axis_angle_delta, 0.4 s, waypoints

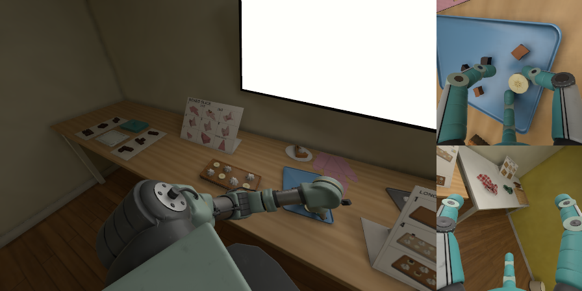R 258 -471 580, 84 -45 -29, -32 -86 39, 142, tips 0 -82 147, 71 41 147, -71 41 147. L 602 137 26, 46 11 -88, -23 -94 -24, 47, tips 0 31 146, 28 -16 147, -27 -16 147. Base. Head 56 37. Camera 72 72 621, 44 66 -61, 83 -56 0

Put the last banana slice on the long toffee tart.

right position: 0.1 0.0 0.0; rotation: 0.10 0.99 0.04 0.1
left position: -0.2 0.0 -0.6; rotation: 0.80 0.59 0.14 0.2; gripper: 2.4; thumb: 0.0 -1.0 -0.2; index: -1.2 0.8 -0.3; middle: 1.2 0.7 -0.3
base: 0.0 0.0 0.0
